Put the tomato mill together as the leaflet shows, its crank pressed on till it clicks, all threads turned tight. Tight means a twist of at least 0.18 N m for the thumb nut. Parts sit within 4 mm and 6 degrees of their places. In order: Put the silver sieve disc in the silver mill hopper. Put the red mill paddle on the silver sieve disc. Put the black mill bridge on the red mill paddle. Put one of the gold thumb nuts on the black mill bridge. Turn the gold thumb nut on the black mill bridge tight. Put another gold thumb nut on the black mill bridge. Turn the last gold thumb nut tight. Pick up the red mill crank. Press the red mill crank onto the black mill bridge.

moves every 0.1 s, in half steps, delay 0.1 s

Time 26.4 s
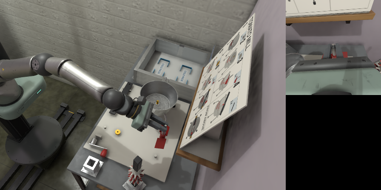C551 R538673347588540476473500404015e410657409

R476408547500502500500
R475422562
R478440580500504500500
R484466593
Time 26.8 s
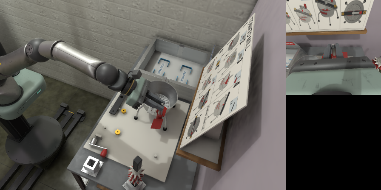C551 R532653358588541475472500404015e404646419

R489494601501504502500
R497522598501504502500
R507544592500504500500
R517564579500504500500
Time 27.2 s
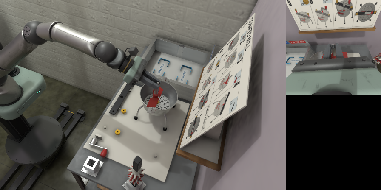C551 R529651380587541472470500405015e399639438

R521578569
R525586561500502500500e511526539
R524578555500502500500e514528533
R514546535
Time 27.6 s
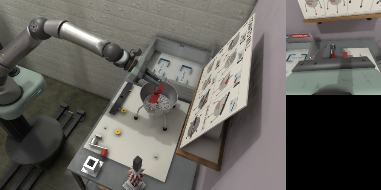C551 R534669398586541470467500406015e401645451

R504514509
R497500499
R500500500
R502504499
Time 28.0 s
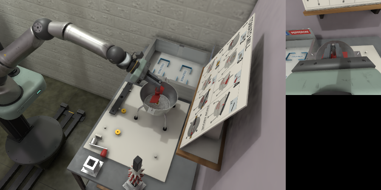C551 R535673400586541470467500406015e401645452

R507528497
R513552495
R509544496
R504522498
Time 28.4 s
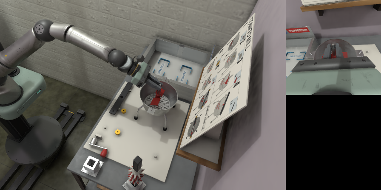C551 R537681400586541470467500406015e403647451

R500516500
R500522500
R498514501
hold
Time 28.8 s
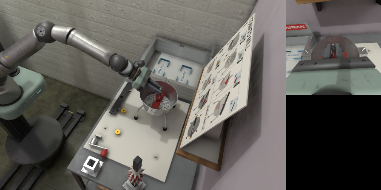C551 R537685399586541470467500406015e403648450

hold
R500514500
R500526500500500500525
R500518500
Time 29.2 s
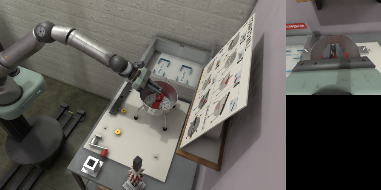C551 R537687400586541470467500406020e404648449

hold
hold
R500502500
hold
hold
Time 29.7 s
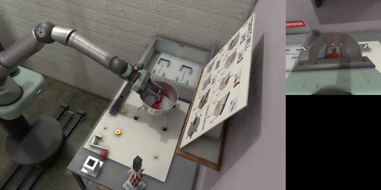C551 R537689400586541470467500406040e404647449

hold
R479460506
R460426514
R468442511
hold
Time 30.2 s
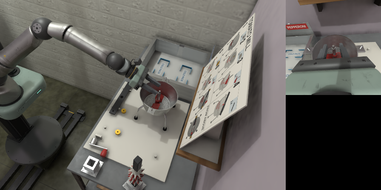C551 R532678402586541470467500406040e398641452

hold
R500498500
B500501500
B500508500
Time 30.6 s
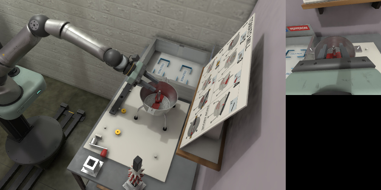C551 R532678401586541470467500406040e398642452

B500522500
B500537500
B500548500
B500554500
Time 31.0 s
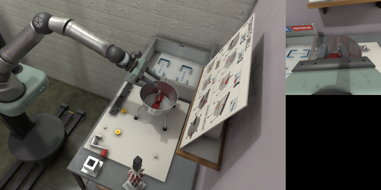C551 R535678410586541470467500406040e401642461

B500556500
B500552500
B500543501
B500530501
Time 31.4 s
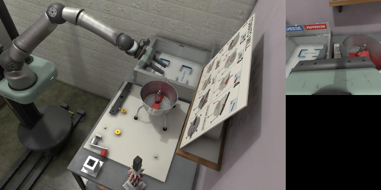C551 R545679435586541470467500406040e412642488

B500515500
hold
hold
hold
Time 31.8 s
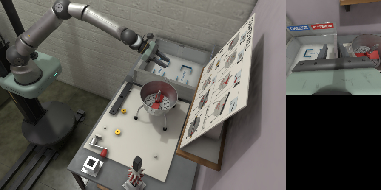C551 R547678440586541470467500406040e413642491

hold
hold
hold
R500494500e500494500
R500482500e500482500
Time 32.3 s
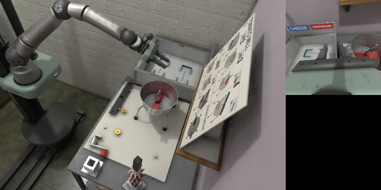C551 R547678440586541470467500406040e413642491

R500470500e500470500
R500460500e500462500
R500452500e499460503
R501450502e499460503
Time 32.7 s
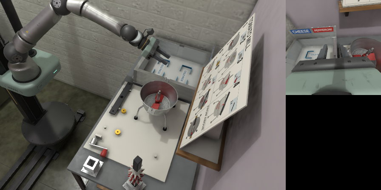C551 R547669440586541470467500406040e413633491

R501458502e501462502
R500460500e501462502
R500460500e500460500
R500460500e500460500
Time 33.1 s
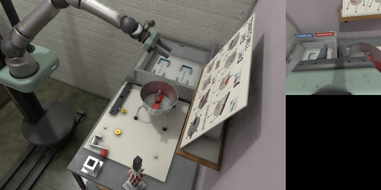C551 R547659440586541470467500406040e413625492

R500462500e500460500
R500462500e500460500
R500462500e500460500
R500460500e500460500
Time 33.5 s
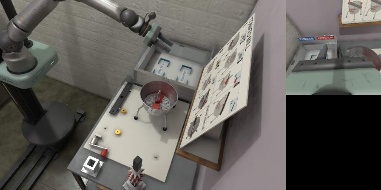C551 R547651440586541470467500406040e413616492

R500462500e499460498
R500464500e499462498
R500464500e500462500
R500462500e500460500
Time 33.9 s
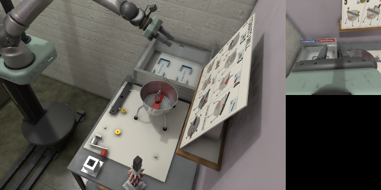C551 R547643440586541470467500406040e413609491

R500460500e500460500
R500464500e500460500
R500474500e501462497
R500488500e501476497
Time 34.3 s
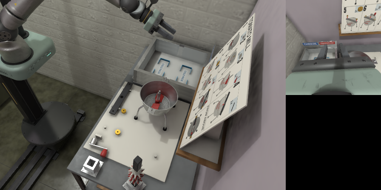C551 R547635440586541470467500406040e413600491

hold
hold
hold
hold
hold
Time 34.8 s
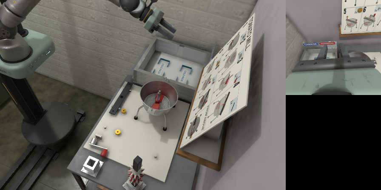C551 R547634440586541470467500406040e413597491

R482522492510510503500
R464548485521522504500
R459558484526526505500
R460556482524526505500
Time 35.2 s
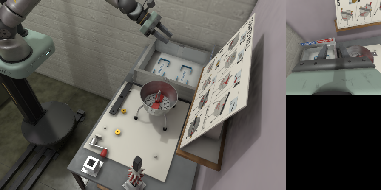C551 R541643438581548465455511411040e413599497

R458556480524524505500
R458556482524524505500
R458556480524526505500
R459558484524526505500
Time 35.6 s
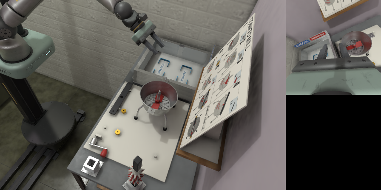C551 R533654434573556461441523423040e414602502

R457556485524526505500
R457556485524524505500
R459556484524524505500
R459556484524526505500
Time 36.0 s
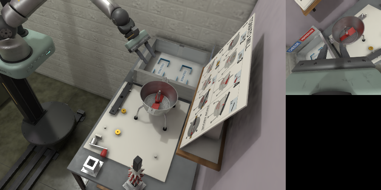C551 R522668430561568459425534444040e415608506

R457556485525526507500
R457556485525524507500
R459556484526524505500
R458556487526524505500
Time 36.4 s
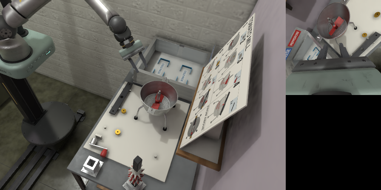C551 R514679427551577462415539464040e417610506

R458556487524524505500
R458556487524526505500
R459556489524526505500
R458554487524524505500
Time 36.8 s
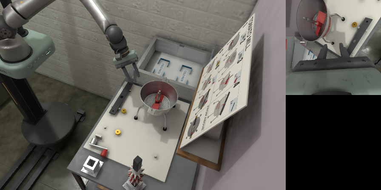C551 R505692424541585468409540489040e419612503

R458554487524524505500
R459554489524524505500
R459554489524524505500
R460554486526524505500
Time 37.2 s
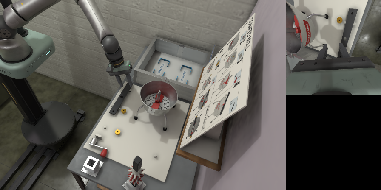C551 R494706420532593479408535517040e423614497

R461554488526524507500
R461550490522524506500
R477530496514514503500
R493508499
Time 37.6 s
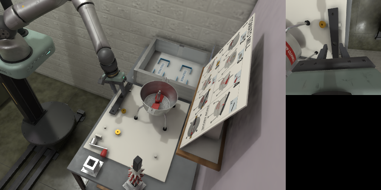C551 R487715418526596489411528536040e426616491

hold
hold
R509530494
R513558490
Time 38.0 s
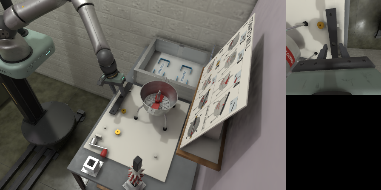C551 R488718418526596490411528536040e428618489

R511554491498500501500
R507532497
R504514499
hold
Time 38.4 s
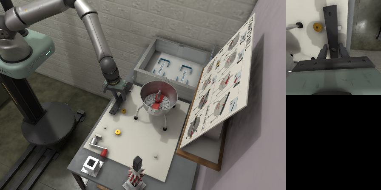C551 R489727417525596489411527536040e431624487

hold
R500500500500500500460
hold
hold
hold
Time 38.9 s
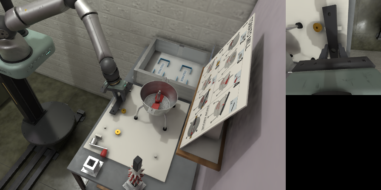C551 R490726417525596489411528536032e431624487

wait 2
R506464498
R513426495499500498500
R525408488499500496500
R534410482499500496500
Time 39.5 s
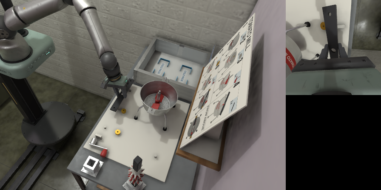C551 R493713415527596489411529536032e428618487

R539410478498502494500
R539408478498502494500
R545412478498500494500
R552420475498500494500
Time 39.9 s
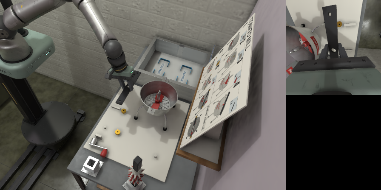C551 R502693411530594487413533536032e427614484

R566434471498500494500
R577450467498500494500
R586472461498500494500
R588488462
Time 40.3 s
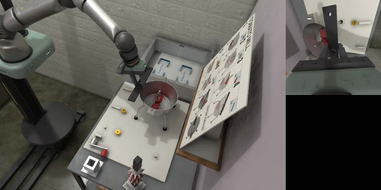C551 R518682403533593485414536535032e431620472

R576502469500500496500
R559508476
R553508481
R541510484
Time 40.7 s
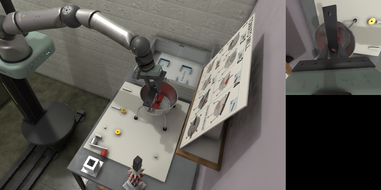C551 R531682398534593485414537535032e434630457

R520506492
hold
R501498502499500498500
hold
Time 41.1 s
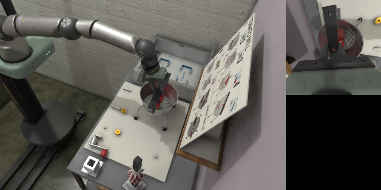C551 R535683397535592485415538535032e434637446

hold
R501508502501498502500
R501516502501498504500
R500520500501498504500
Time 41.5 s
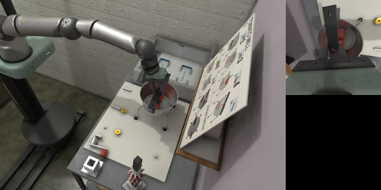C551 R535685397534593485414537535032e434638446

R499520498
R500520500
R501516502
R501510502
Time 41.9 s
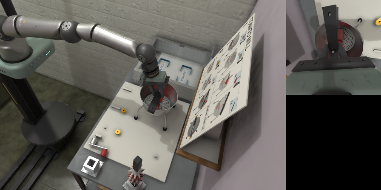C551 R535689397533593486413536534032e434641444

hold
hold
hold
R500504500
R500510500500500500510
